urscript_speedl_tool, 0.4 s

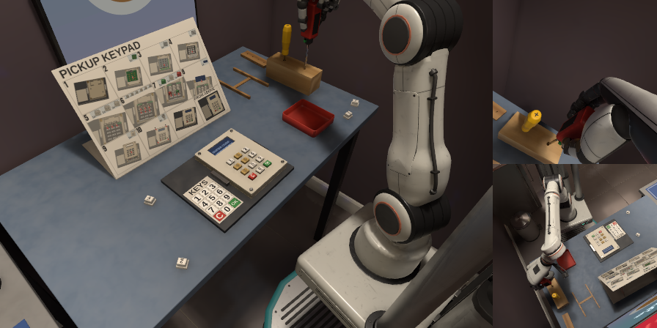R 201 451 1038, -1 100 0, 66 1 75, 36, tips 21 38 176, 34 96 178, 8 93 178, -14 58 81, -31 59 74. Base. Camera 1542, 1 73 69, 100 -1 0

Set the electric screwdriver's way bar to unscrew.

speedl(in_tool([0.000, 0.000, -0.020, 0.00, 0.00, 0.00]), a=5)
rq_move(216)
set_thumb([0.000, 0.000, 0.000])
set_index([0.000, 0.000, 0.000])
set_middle([0.000, 0.000, 0.000])
set_ring([0.001, 0.008, -0.005])
set_little([-0.002, 0.003, -0.003])
set_base([0.000, 0.000, 0.000])
